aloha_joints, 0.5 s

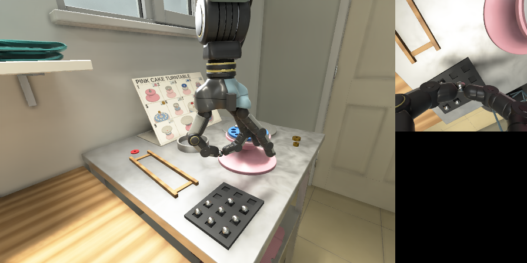R joints -51 45 -39 120 53 34 91, 580 181 109, 0 0 -100, -46 -89 0, 8, tips 0 -18 158, 30 111 167, 0 14 160, -30 111 167. Torso joints 634. Base. Camera 311 463 315, 73 -58 -35, -63 -77 -4
[-0.893, 0.782, -0.681, 2.102, 0.920, 0.587, 1.585, 0.05, 0.000, -0.018, 0.158, 0.030, 0.111, 0.167, 0.000, 0.014, 0.160, -0.030, 0.111, 0.167, 0.634, 0.000, 0.000, 0.000]

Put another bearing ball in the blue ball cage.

[-0.770, 0.825, -0.799, 1.983, 0.803, 0.736, 1.624, 0.00, 0.000, -0.015, 0.157, 0.030, 0.111, 0.167, 0.000, 0.010, 0.158, -0.030, 0.111, 0.167, 0.635, 0.000, 0.000, 0.000]
